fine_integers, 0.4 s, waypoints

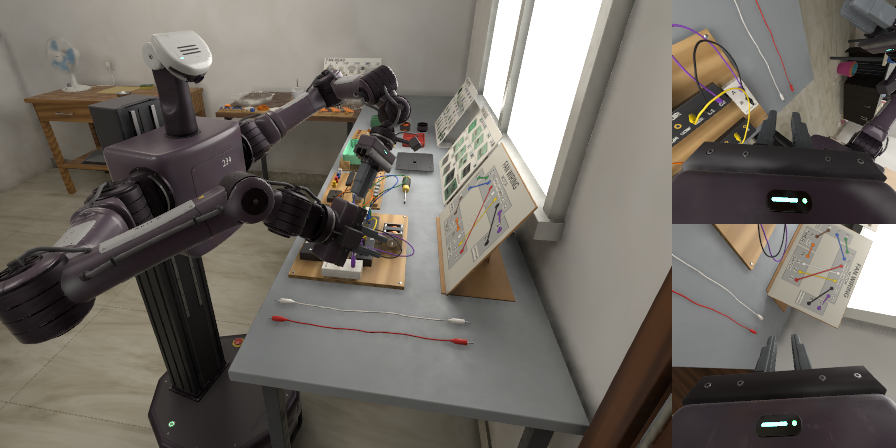R 554 -74 241, 55 62 -56, 22 54 82, 21. L 448 120 253, -19 -61 -76, -28 -71 64, 21. Base. Camera 730 -681 657, -34 79 -50, 92 39 -1
55364,-7372,24077,6436,23676,11731,2082,44833,12009,25346,24050,-4346,-1136,2081,0,0,0

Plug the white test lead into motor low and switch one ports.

67730,-4253,17496,1235,23005,8759,2082,34664,3863,19647,25154,-1048,-4939,2081,2,-11,-2
